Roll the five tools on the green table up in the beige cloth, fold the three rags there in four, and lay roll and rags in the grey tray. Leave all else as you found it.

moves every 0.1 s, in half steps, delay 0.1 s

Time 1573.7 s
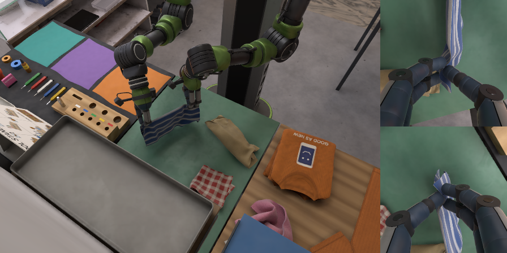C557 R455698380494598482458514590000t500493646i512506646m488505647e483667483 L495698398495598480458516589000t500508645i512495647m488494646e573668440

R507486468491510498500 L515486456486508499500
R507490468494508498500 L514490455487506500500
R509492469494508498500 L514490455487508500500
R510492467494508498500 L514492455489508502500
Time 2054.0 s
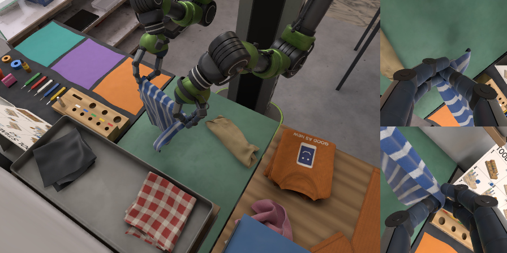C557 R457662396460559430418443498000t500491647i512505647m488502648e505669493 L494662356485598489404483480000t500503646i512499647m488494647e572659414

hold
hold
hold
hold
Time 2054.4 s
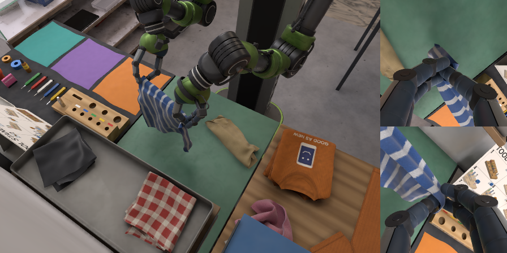C557 R457662396460559430418443498000t500491647i512505647m488502648e505669493 L494662356485598489404483480000t500503646i512499647m488494647e572659414

hold
hold
hold
hold
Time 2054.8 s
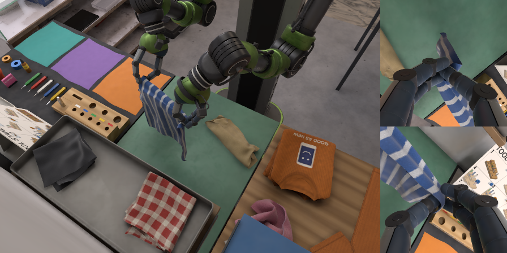C557 R457662396460559430418443498000t500491647i512505647m488502648e505669493 L494662356485598489404483480000t500503646i512499647m488494647e572659414

hold
hold
hold
hold
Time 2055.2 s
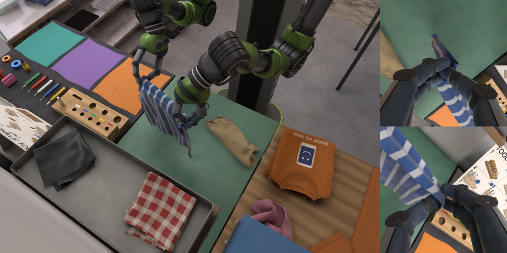C557 R457662396460559430418443498000t500491647i512505647m488502648e505669493 L494662356485598489404483480000t500503646i512499647m488494647e572659414

hold
hold
hold
hold
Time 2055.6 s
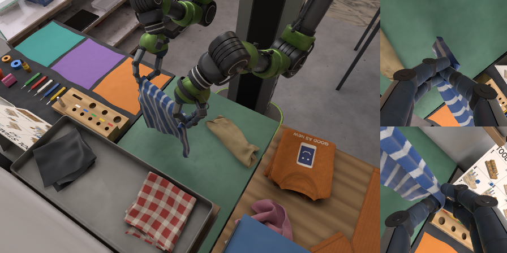C557 R457662396460559430418443498000t500491647i512505647m488502648e505669493 L494662356485598489404483480000t500503646i512499647m488494647e572659414

hold
hold
hold
hold
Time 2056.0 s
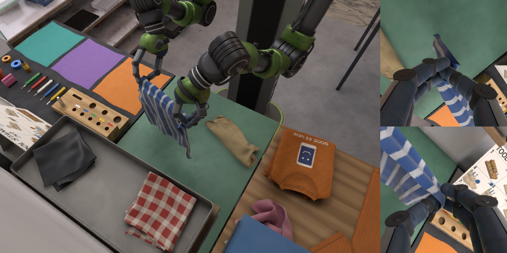C557 R457662396460559430418443498000t500491647i512505647m488502648e505669493 L494662356485598489404483480000t500503646i512499647m488494647e572659414

hold
hold
hold
hold
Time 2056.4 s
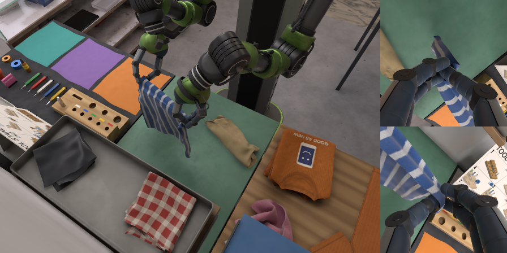C557 R457662396460559430418443498000t500491647i512505647m488502648e505669493 L494662356485598489404483480000t500503646i512499647m488494647e572659414

hold
hold
hold
hold
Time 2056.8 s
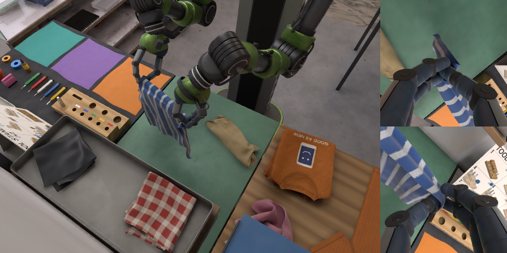C557 R457662396460559430418443498000t500491647i512505647m488502648e505669493 L494662356485598489404483480000t500503646i512499647m488494647e572659414

hold
hold
hold
hold
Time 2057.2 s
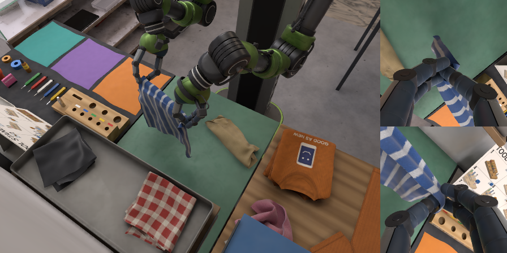C557 R457662396460559430418443498000t500491647i512505647m488502648e505669493 L494662356485598489404483480000t500503646i512499647m488494647e572659414

hold
hold
hold
hold
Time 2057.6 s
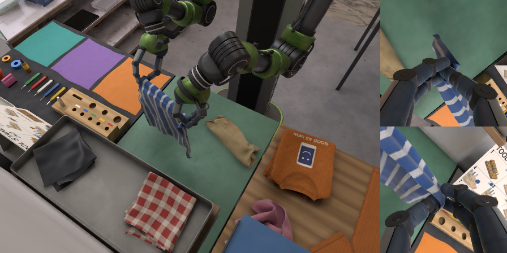C557 R457662396460559430418443498000t500491647i512505647m488502648e505669493 L494662356485598489404483480000t500503646i512499647m488494647e572659414

hold
hold
hold
hold
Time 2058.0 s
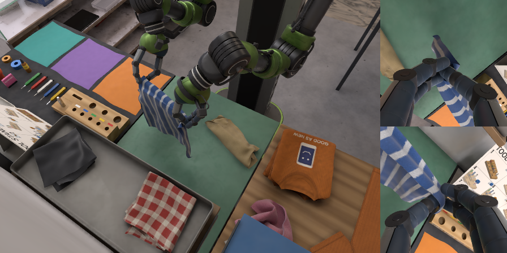C557 R457662396460559430418443498000t500491647i512505647m488502648e505669493 L494662356485598489404483480000t500503646i512499647m488494647e572659414

hold
hold
hold
hold
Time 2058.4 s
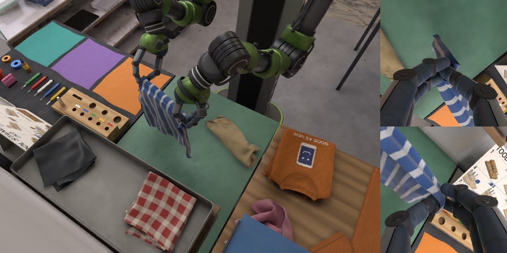C557 R457662396460559430418443498000t500491647i512505647m488502648e505669493 L494662356485598489404483480000t500503646i512499647m488494647e572659414

hold
hold
hold
hold
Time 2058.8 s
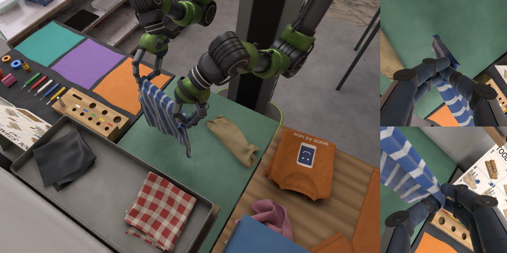C557 R457662396460559430418443498000t500491647i512505647m488502648e505669493 L494662356485598489404483480000t500503646i512499647m488494647e572659414

hold
hold
hold
R503498502
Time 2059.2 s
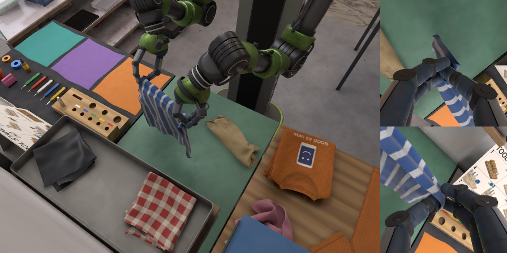C557 R457662396460559430418443498000t500491647i512505647m488502648e505669493 L494662356485598489404483480000t500503646i512499647m488494647e572659414

R504498501t500511495i500493497m500492496
R506500499t500516493i500489495m500489494
R506500499t500519491i500486494m500486493
R505500496
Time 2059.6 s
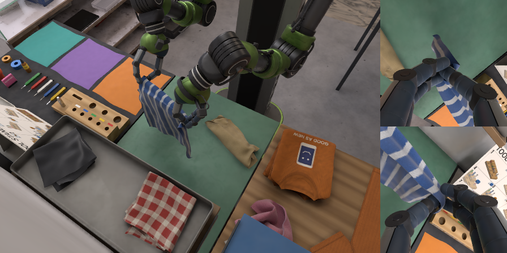C557 R457662396460559430418443498000t500492647i512504647m488502648e505669493 L494662356485598489404483480000t500503646i512499647m488494647e572659414

R505498496m500486493
R505498496t500518491 Lt500485492i500511494m500511494
R507498498 Lt500490495i500507496m500508496
Lt500491496i500506497m500507497
